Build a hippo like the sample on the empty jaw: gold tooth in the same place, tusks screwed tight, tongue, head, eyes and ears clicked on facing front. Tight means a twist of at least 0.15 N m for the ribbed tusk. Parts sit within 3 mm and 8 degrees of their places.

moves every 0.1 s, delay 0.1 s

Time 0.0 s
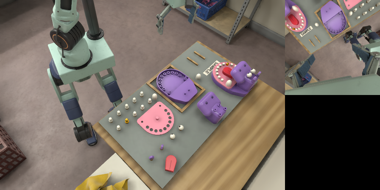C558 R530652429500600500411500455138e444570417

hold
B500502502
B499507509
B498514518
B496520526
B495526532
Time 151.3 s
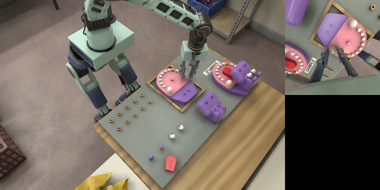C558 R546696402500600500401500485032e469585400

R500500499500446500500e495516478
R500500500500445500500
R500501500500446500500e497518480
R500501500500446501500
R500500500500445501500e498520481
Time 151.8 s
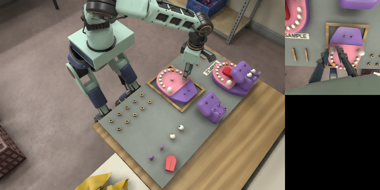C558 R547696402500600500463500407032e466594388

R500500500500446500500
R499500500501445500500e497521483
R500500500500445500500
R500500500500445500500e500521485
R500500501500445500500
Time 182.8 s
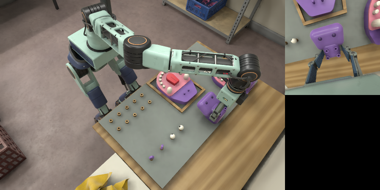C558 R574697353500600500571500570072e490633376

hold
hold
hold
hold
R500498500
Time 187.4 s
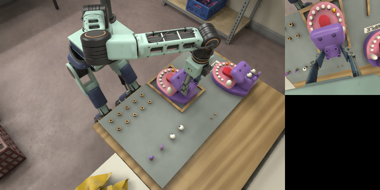C558 R546691380500600500575500566065e460620369

R499482499500501500500
R498473495500504500500
R497470489500508500500
R493479475500517500500e492491503
R490491461500527500467e488497500
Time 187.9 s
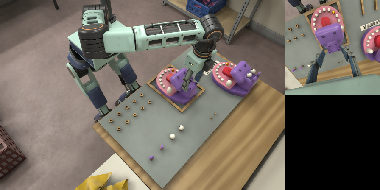C558 R546680378500600500579500561065e459614371

R487504454500532500500e488500498
R487511454499535500500e489502497
R489521458499534500500e492506496
R490530461499533500500e496510494
R490533464500533500500e496511494
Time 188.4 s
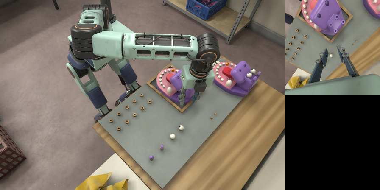C558 R539682356500600500600500507033e453615370

R491530468500530500500e498512494
R493526474499524500500
R496521483499516500500
R497513491499509500500
R499506497
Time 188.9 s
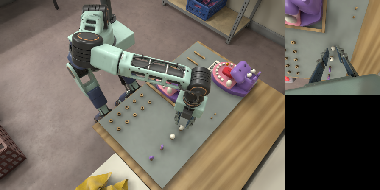C558 R535698340500600501591500459032e452621367

hold
hold
R500500500
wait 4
R501506501500498500500
R501512501500495500500
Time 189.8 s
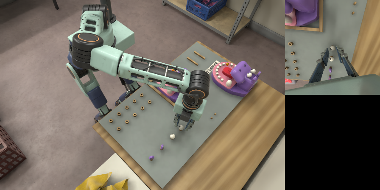C558 R535699339500600500590500456032e452621367

R501514500500495500500
R501511500500496500500
R500507500500497500500
hold
hold
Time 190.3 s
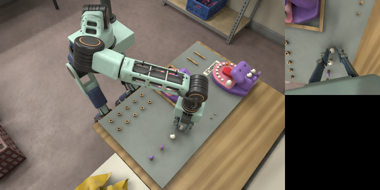C558 R535705340500600500593500463032e452624366

R500500500500500500479
hold
hold
hold
hold
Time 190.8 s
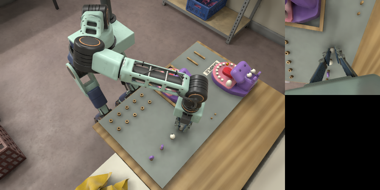C558 R535705340500600500593500464019e452624366

hold
R500498500
R500490500
R501481502500501500500e499494502
R503472511500504500500e499488505
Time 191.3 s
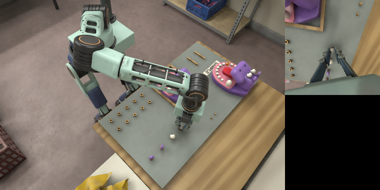C558 R535702340500600500593500464018e452623366

R505467521500507500500e500481508
R507466530500509500500
R509468535500511500500
R510469537501512501500
R510469538501512501500e507480513
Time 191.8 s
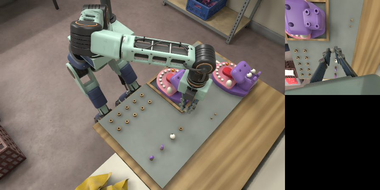C558 R539685354500600499586499449018e452612371

R511474542501513500500
R511481545501513500500
R512490546501512500500
R511498542501510500500e511490510
R509506534500509500500e509495506
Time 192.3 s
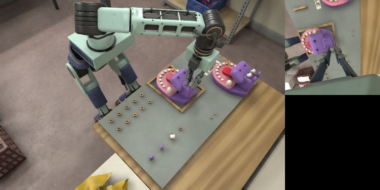C558 R545674377500600500572500430019e457601379

R506510523500506500500
R503508511
R501504503
R500502500501500500500
hold
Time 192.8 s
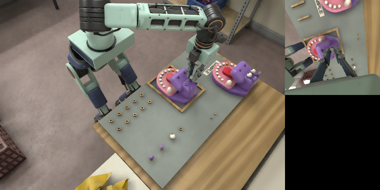C558 R547678385500600500567500425018e460600381

hold
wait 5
R499502500500499500500
R498504500
R499505500
R500505500
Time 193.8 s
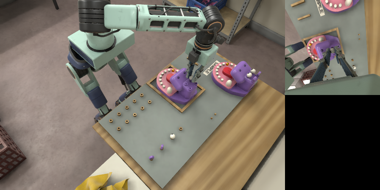C558 R547679385500600500567500426019e460600381

R500504500
hold
hold
R500503500
R500506500500499500500
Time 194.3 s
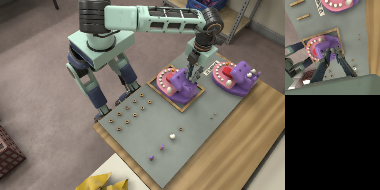C558 R547680385500600500567500426018e460601380

R500507500
R500508500
hold
hold
R499503499
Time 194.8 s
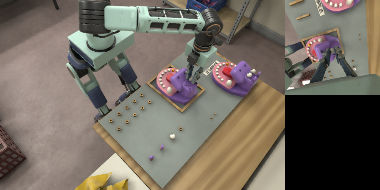C558 R547681385500600500568500427018e460601380

R499500499500500500510
R499500499500500500509
R500499500
hold
R500498500
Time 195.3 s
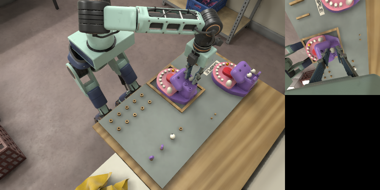C558 R547681385500600500568500427028e460601380

R499491497500501500500
R497483492500502500500
R491486477500506500500e490499498
R485494460500509500500e485504494
R482505452500511500500e484508492
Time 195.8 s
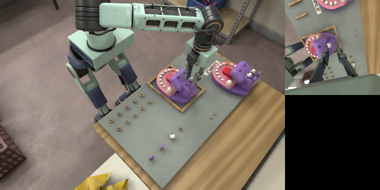C558 R544676378500600500563499422028e457599381

R482513453500512500505e487509491
R483519454500512500500e489511490
R483523455500512500500e491513490
R483524455499512500500e492515490
R483524456499512500500e493515490
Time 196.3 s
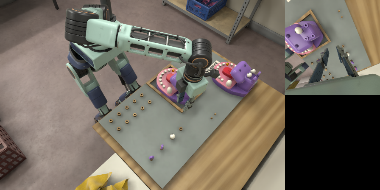C558 R534685353500600501545500411033e450605376

R483524456499511500500e495515490
R484524458500511500500e497516490
R488521467499509500500e498515492
R491517475499506500500
R495511487499504500500
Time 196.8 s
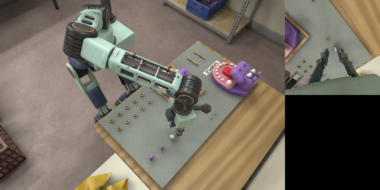C558 R526697332500600501527501404033e448614370

R499506496
hold
hold
hold
hold
hold
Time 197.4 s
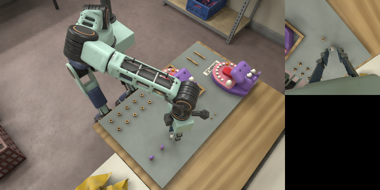C558 R525699330500600500524500403033e448616369

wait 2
R500507500
R500513500500501500500
R500514501500502500500
R500511501
R500506500
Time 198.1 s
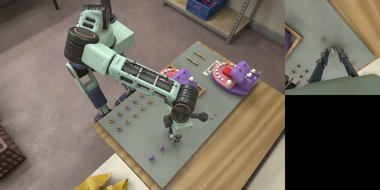C558 R525704330500600500523500403033e448617369

R500503500
hold
R500500500500500500479
hold
hold
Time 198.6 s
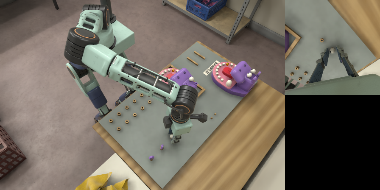C558 R525705330500600500523500403030e448618368

hold
hold
hold
R500498500
R500489501500500500490
R501479503
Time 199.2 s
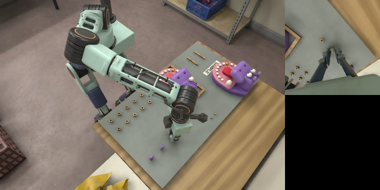C558 R525705330500600500523500403019e448618368

R504472514500496500500e498487506
R508469527500491500500e498484508
R511470538500489500500e499481510
R513472543501487501500e502482511
R514473544501487501500e504483511
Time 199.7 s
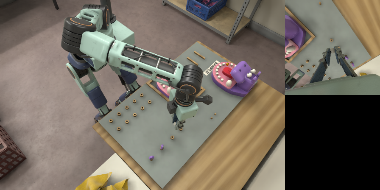C558 R528691340500600499533499406018e447610372

R514474544501487500500e504485510
R513474544501487500500
R514475545501486500500
R514480546501486500500
R513488544501488500500e510493507
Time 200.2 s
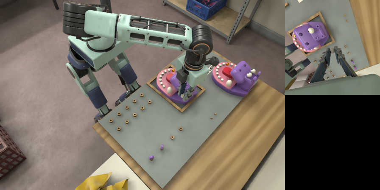C558 R536676365500600500556499417018e450601379

R510502532500492500500e509500501
R507513521500495500500
R503514509501497500500
R501508502
hold
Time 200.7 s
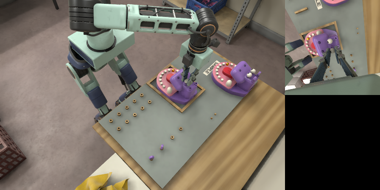C558 R541677380500600500567500426018e454599380

hold
hold
hold
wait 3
R500501501500502500500
R501502503500504500500
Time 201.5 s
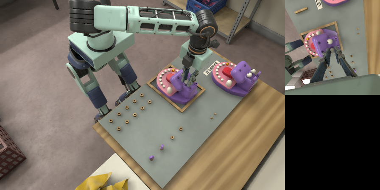C558 R541678380500600500567500426018e454600380

R501503503500504500500
R500504501
R500505500
R500504500
R500502500
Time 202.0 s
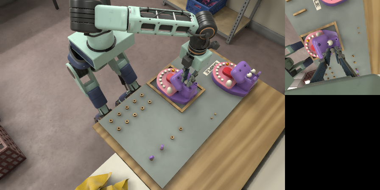C558 R541680381500600500564500423018e454600380

hold
hold
R500503500
R500506500
R500507500
R499507500
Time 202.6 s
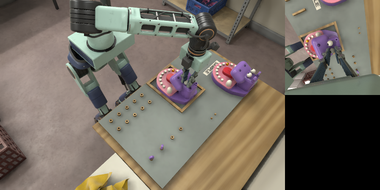C558 R541681381500600500564500423018e454600380

hold
hold
hold
R499503499
R499500499500500501510
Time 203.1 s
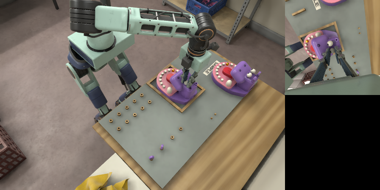C558 R541681381501600500564499423018e454600380

R499500499500500501509
hold
hold
R501498500
R500490499
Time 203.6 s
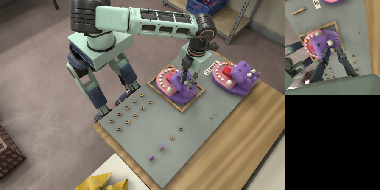C558 R541681380500600500564500423028e454600380

R498483495500503500500
R491485480500510500500e489497501
R484492464500516500500e484500498
R480502455500520500500e483503496
R480510456500521500505
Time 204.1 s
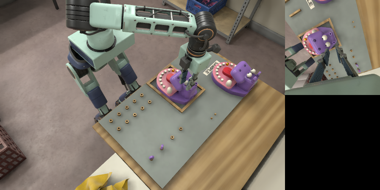C558 R537676372500600500553500415028e451598380

R481515455500521500500
R481518455500521500500
R481519456499521500500e492511492
R481519456499522500500e493512491
R481519455499522500500e495512491
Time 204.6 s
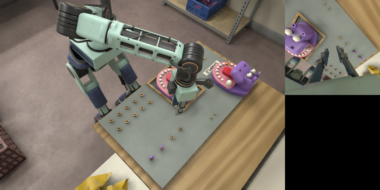C558 R527683348500600501516501401033e445603377

R481519456499521500500e497513491
R481518458499520500500e499513492
R482517460499519500500e500514492
R486516468499515500500
R490515476499511500500
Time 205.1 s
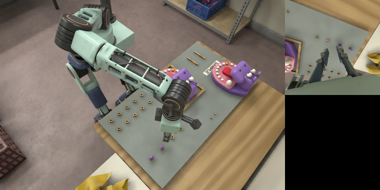C558 R516693325500600501477501403033e443610372

R495509488499506500500
R499505496
hold
hold
hold
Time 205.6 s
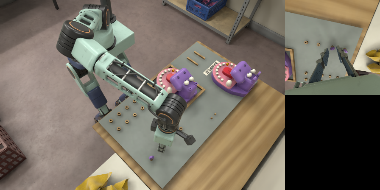C558 R513698319500600500466500406033e444614370

hold
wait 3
R499506500
R499512500500501500500
R499514500
R500511500
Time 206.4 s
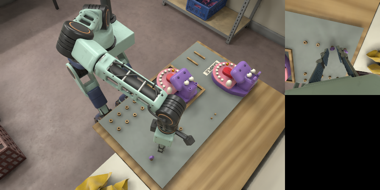C558 R513700319500600500466500406033e444614370

R500506500
hold
hold
R500500501500500500479
hold
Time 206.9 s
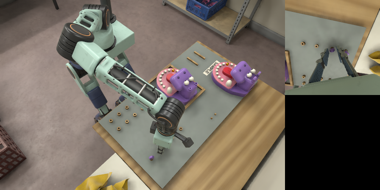C558 R513704319500600500466500406033e444615369

hold
hold
hold
hold
R500498500
R500490500
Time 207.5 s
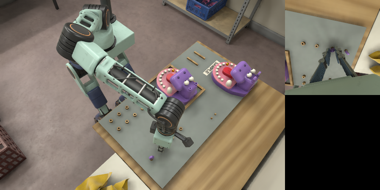C558 R513704319500600500466500406019e444615370

R501481502500501500500e499494503
R508475513500503500500
R515473525500506500500
R521474535500508501500
R524478539501509501500e510481512
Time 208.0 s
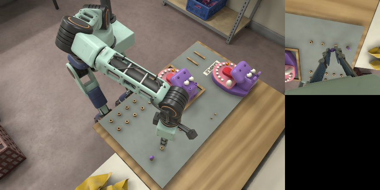C558 R516693324500600499461500408019e444609373

R525480540501509500500e510483512
R525480540501509500500e511483513
R524479541501509500500e513483514
R525480541501509500500e514484515
R525480540501509500500e515485515
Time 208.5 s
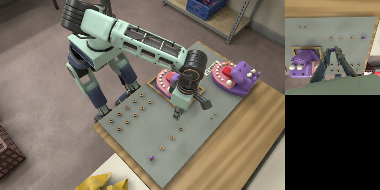C558 R530682346500600500446499416019e450598380

R525480540500509500500e515486515
R525481541500509500500
R525485542501509500500
R525492540501508500500
R523500537500508500500e517496510
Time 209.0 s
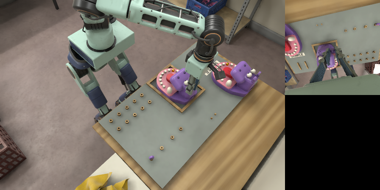C558 R544672368500600500432500427019e460591389

R517509528500506499500
R510515516500503499500
R505513507
R502507502
hold
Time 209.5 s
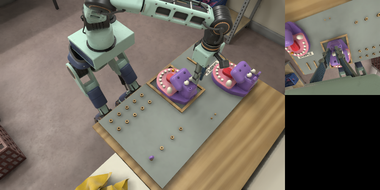C558 R552676380500600500426500433019e466590392

hold
hold
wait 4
R500501501500501500500
R499503503
R499504503
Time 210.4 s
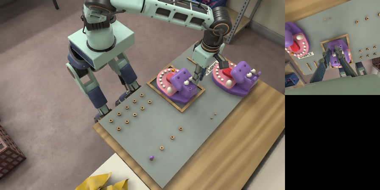C558 R552677381500600500425500433019e466590392

R500505502
R500505500501500500500
R500504500
hold
hold
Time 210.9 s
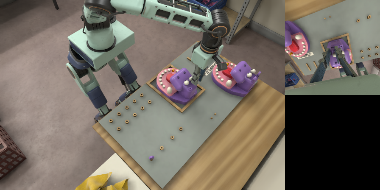C558 R552679381500600500425501433019e466591391

hold
R500503500
R500506500
R500507500
R499508500
R499508501
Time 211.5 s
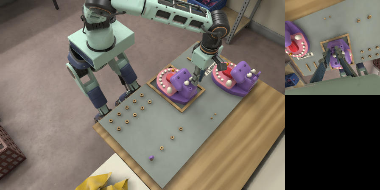C558 R552680381501600500425500433019e467591391

R499508501
hold
hold
R499504501
R498500501500500501510
R499500501500500501505
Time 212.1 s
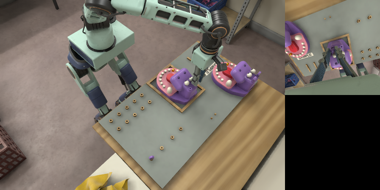C558 R552680381501600500425500433019e467591391

hold
hold
R500498499
R498490497500501500500
R495482492500502500500e492497501
